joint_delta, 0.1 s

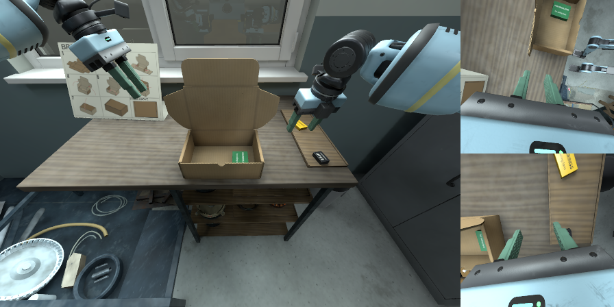R joints 139 38 -94 84 94 -84 37, 641 -222 868, 21 7 -98, 16 -99 -3, 63. L joints 144 34 -87 58 116 -98 -60, 645 241 982, 0 -37 -93, -100 -1 0, 30. Torso joints 246. Base. Head 0 45. Camera 243 0 1148, 71 0 -71, 0 -100 0

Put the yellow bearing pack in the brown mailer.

R481488500400485548377500 L501499500499500499500500
